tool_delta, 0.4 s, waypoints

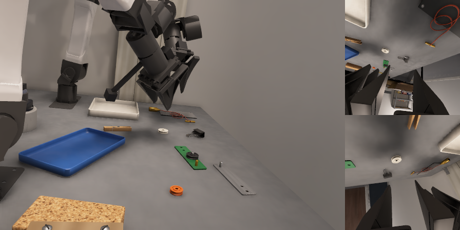R -11 146 692, 48 69 54, -67 -11 73, 53. L 22 125 831, 27 78 -56, 89 2 46, 53. Camera 993, 4 24 97, 99 -14 0

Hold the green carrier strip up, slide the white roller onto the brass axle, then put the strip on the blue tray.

R502505533506504491500 L499500501501499502500
